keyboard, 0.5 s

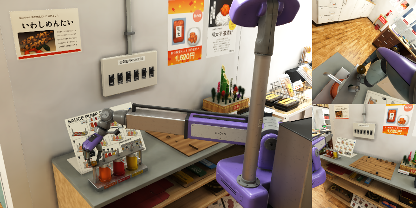R -302 784 1275, 0 100 0, -73 0 -68, 13, tips 15 25 122, 15 70 123, 6 37 86, -9 31 78, -18 32 70. Base. Camera 925, 0 36 93, 100 0 0

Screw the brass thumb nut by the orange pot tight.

> w1 e19 x1 index 0 -4 0
